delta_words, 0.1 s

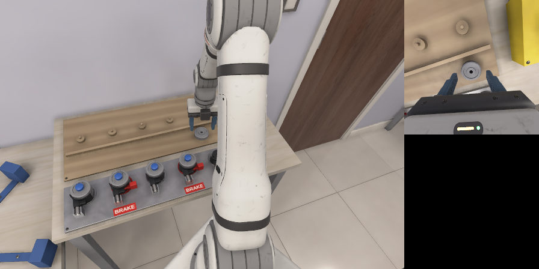R 44 658 598, 1 100 -1, 99 -1 12, 68. Base. Camera 1594, 5 76 65, 100 -6 0

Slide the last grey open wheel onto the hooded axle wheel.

R down 5 away 2 tipaway 0 B500500500
